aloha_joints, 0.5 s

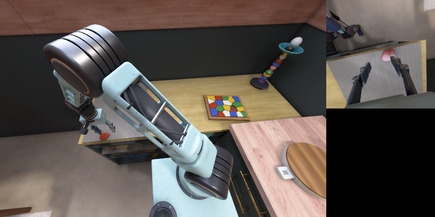R joints -57 44 0 96 0 41 54, 319 438 901, 0 0 -100, -5 100 0, 70. Torso joints 414. Base. Head -6 54. Camera -8 128 1540, 58 -6 -81, -10 -100 0
[-0.989, 0.762, -0.001, 1.676, -0.001, 0.707, 0.938, 0.51, 0.414, 0.000, 0.000, 0.000, -0.099, 0.949]

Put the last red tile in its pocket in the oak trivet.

[-1.025, 0.844, 0.003, 1.583, 0.000, 0.710, 0.968, 0.51, 0.414, 0.000, 0.000, 0.000, -0.101, 0.946]
